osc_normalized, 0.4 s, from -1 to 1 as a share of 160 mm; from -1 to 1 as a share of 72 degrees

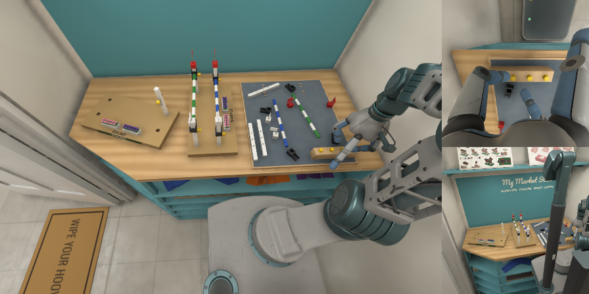R 335 -297 89, 0 1 -100, 70 71 0, 36, tips 0 -28 157, 124 0 138, 0 28 157, -124 0 138. Base. Camera 7 159 673, 50 -3 -87, -5 -100 0

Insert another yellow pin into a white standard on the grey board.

[-0.012, -0.033, -0.017, 0.000, 0.000, 0.000, 0.55, 0.000, 0.000, 0.000, 0.000, 0.000, 0.000, 0.000, 0.000, 0.000, 0.000, 0.000, 0.000, 0.000, 0.000, 0.000]
